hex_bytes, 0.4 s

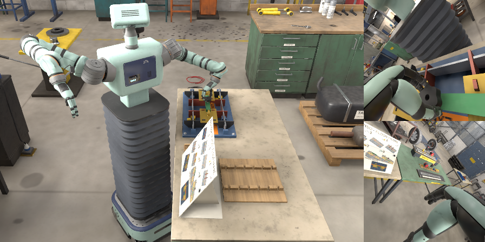R -454 715 1123, 0 100 0, 58 0 -82, 81, tips 13 -10 103, 18 89 104, 3 90 105. L 165 1041 1766, 2 100 -4, 76 1 65, 39, tips 14 -8 105, 18 -59 105, 3 -60 105. Base. Camera 1151, 0 57 82, 100 0 0

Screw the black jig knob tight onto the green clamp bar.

80580780280080080000080080080080080080080080080080C81D807830814D65B2B7EC7F5801800800800800800800800800800
